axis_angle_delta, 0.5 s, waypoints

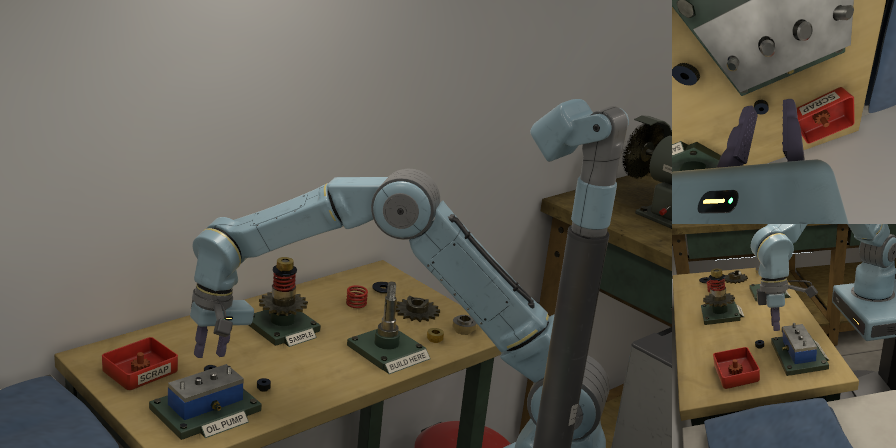R 544 395 85, 0 20 -98, 12 97 19, 32. Base. Camera -824 1228 1029, 71 -58 -40, -61 -79 6

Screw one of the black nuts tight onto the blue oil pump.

position: 2.1 -2.8 -3.4; rotation: -0.16 -0.11 0.98 55.4
base: 0.0 0.0 0.0
